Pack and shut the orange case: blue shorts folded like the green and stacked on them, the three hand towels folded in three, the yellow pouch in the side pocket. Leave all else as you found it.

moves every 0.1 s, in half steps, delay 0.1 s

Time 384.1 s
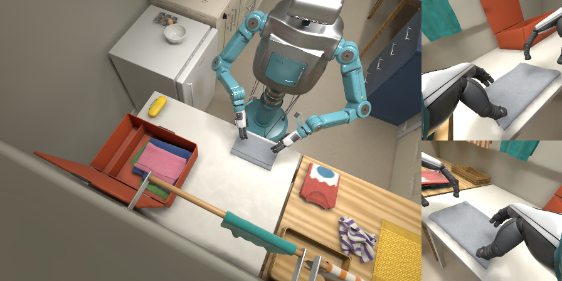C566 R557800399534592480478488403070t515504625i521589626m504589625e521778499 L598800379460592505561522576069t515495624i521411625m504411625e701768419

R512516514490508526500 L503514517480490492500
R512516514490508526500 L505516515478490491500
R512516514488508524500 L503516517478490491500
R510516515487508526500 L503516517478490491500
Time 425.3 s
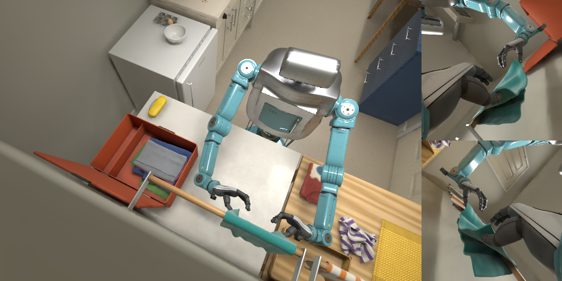C566 R532744281521467408587463533043t520536624i521594625m504595625e516758385 L570742262416467458530537412043t519464625i521406625m504406625e645762324

hold
hold
hold
Rt497498500i500498500m500499500 Lt497501500i500501500
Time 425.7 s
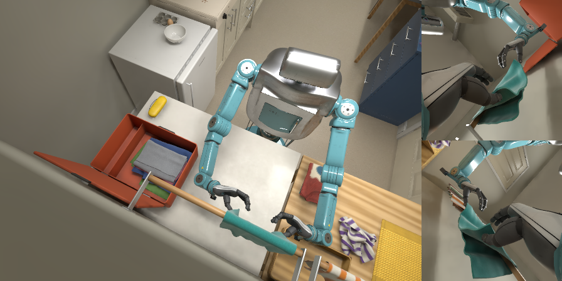C566 R532744281521467408587463533043t520536624i521594625m504595625e516758385 L570742262416467458530537412043t519464625i521406625m504406625e645762324

Rt495500500i500494500m500495500 Lt496497500i500505500m500505500
Ri500494500
Ri500494500m500495500 Li500505500m500505500
Rt499501500i500494500m500495500 Lt499496500i500505500m500505500
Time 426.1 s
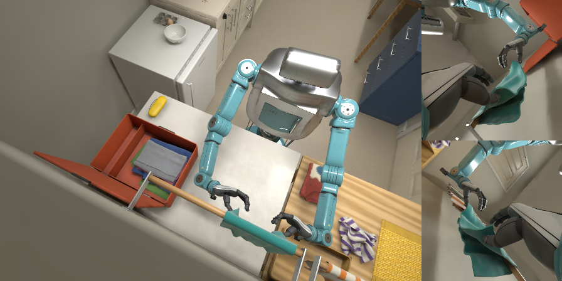C566 R532744281521467408587463533038t515536624i521588625m504590625e516758385 L570742262416467458530537412036t516462625i521411625m504410625e645762324

Rt500501500i500494500m500495500 Lt499496500i500505500m500505500
Rt500501500i500494500m500495500 Lt500494500i500505500m500505500
Rt500502500i500495500m500495500 Lt500494499i500505500m500505500
Ri500495500m500495500 Li500505500m500505500
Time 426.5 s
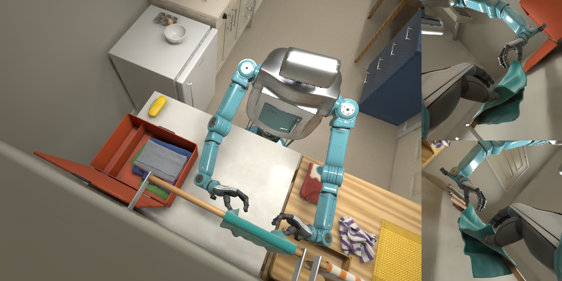C566 R532744281521467408587463533030t515537624i521581625m504584625e516758385 L570742262416467458530537412024t515456625i521417625m504416625e645762324

Rt500502500i500495500m500495500 Li500505500m500505500
Rt500502500i500495500m500495500 Li500505500m500505500
Rt500502500i500495500m500495500 Li500505500m500505500
Rt500502500i500496500m500495500 Li500505500m500505500
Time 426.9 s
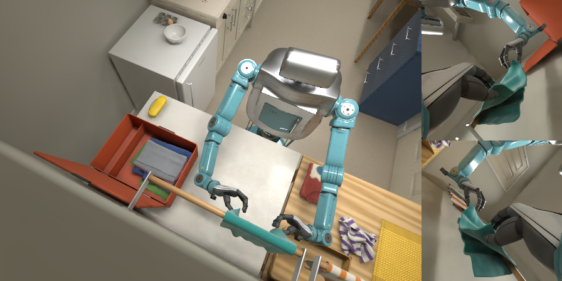C566 R532744281521467408587463533022t515539624i521575625m504578625e516758385 L570742262416467458530537412016t515453624i521423625m504422626e645762324

Rt500502500i500496500m500495500 Li500505500m500505500
Rt500503500i500496500m500495500 Li500505500m500505500
Rt500503500i500496500m500496500 Lt500505500i500505500m500505500
Rt500505500i500496500m500496500 Li500505500m500505500
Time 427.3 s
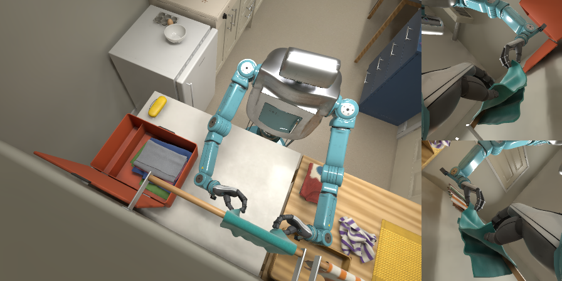C566 R532744281521467408587463533014t515542624i521570625m504572625e516758385 L570742262416467458530537412010t515454624i521429625m504428626e645762324

Ri500496500m500496500 Li500505500m500505500
Ri500496500m500496500 Li500505500m500506500
Rt500502500i500496500m500496500 Li500505500m500506500
Ri500496500m500496500 Lt500502501i500505500m500506500
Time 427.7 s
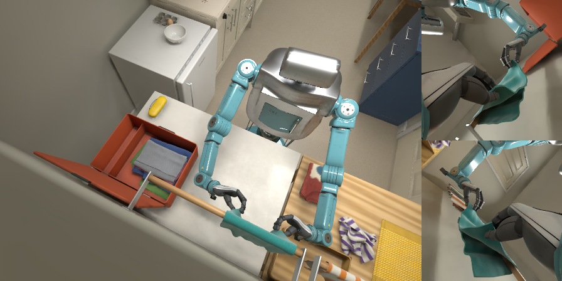C566 R532744281521467408587463533005t515546624i521565625m504567625e516758385 L570742262416467458530537412008t515458624i521435625m504435626e645762324

Ri500496500m500496500 Li500505500m500506500
Rt500501500i500496500m500496500 Lt500501500i500505500m500506500
Ri500495500m500495500 Li500505500m500506500
Ri500495500m500495500 Li500505500m500506500
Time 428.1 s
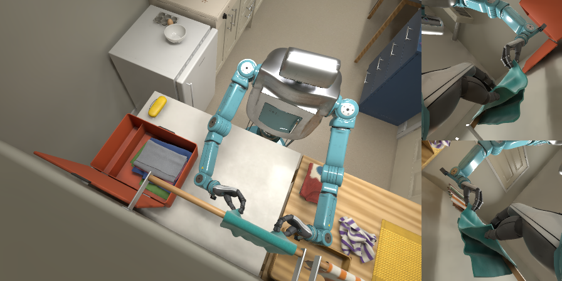C566 R532744281521467408587463533002t515545625i521562626m504563625e516758385 L570742262416467458530537412003t515460624i521441626m504442626e645762324

Ri500494499m500495500 Li500505500m500506500
Ri500493499m500495500 Li500506500m500506499
Ri500492499m500494500 Lt500499500i500506500m500507499
Ri500494499m500494499 Li500507499m500507499
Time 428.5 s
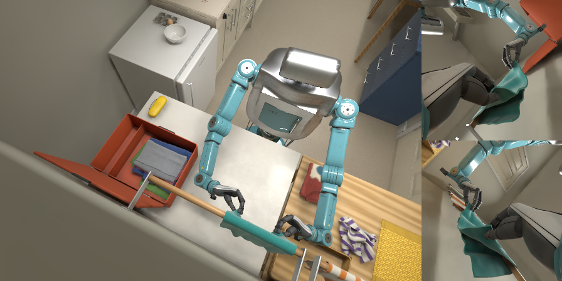C566 R532744281521467408587463533001t516543626i521559626m504558626e516758385 L570742262416467458530537412001t515463625i521446626m504447626e645762324

Ri500498499m500493499 Lm500504499
Rm500493499 Lt501484495i499511496m500505497
Rm501493499 Lt503472489i498517492m501509494
Lt504465484i498522489m501511493
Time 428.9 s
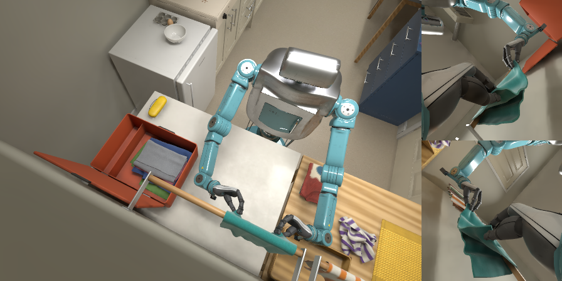C566 R532744281521467408587463533000t516542626i522559626m503555627e516758385 L570742262416467458530537412000t516462625i522449626m504449626e645762324

Rt501517494i499490496m501494496
Rt502529488i499483493m501490494 Li496520490
Rt503537483i498478491m501487493
Rt503535483
hold
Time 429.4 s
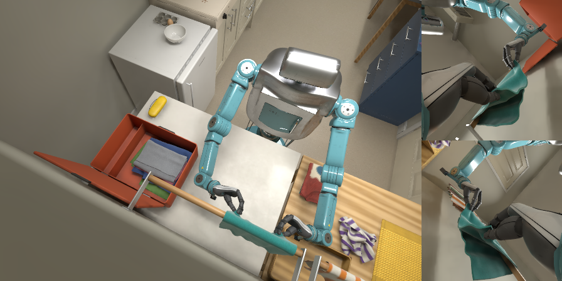C566 R532744281521467408587463533000t518544625i524557626m505554627e516758385 L570742262416467458530537412000t516461625i521449626m503450625e645762324

Ri495480491
hold
hold
Ri489483492
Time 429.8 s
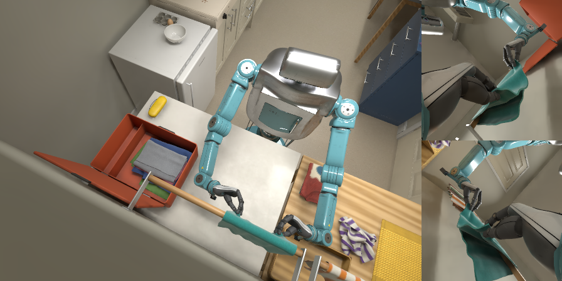C566 R532744281521467408587463533000t521545625i530555625m505552626e516758384 L570742262416467458530537412000t516461625i522449626m503450625e645762324

hold
Rt500532484i492481491
Ri500478490
R500500500
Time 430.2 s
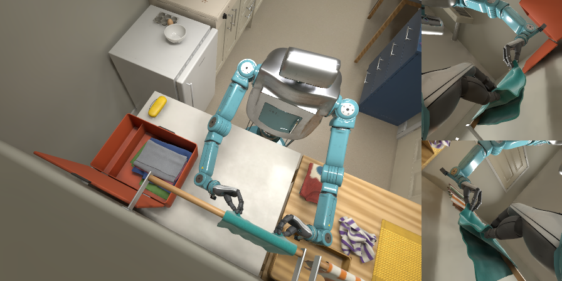C566 R531744281521466408587463533000t516545625i516559626m505550624e516758384 L570742262416467458530537412000t516461625i522449626m503450625e645762324

Ri504477491
hold
hold
hold
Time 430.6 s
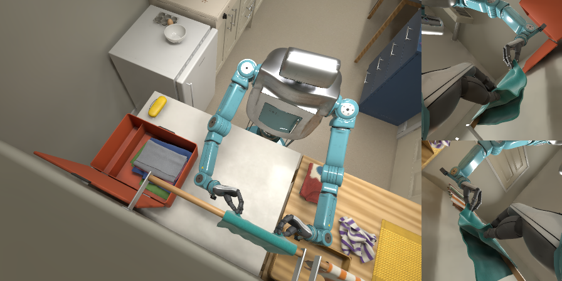C566 R532744281521467408587463533000t520545625i520559626m505550625e516758385 L570742262416467458530537412000t516461625i522449626m503450625e645762324

hold
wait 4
Le506494497
Le512490493
Le517486491
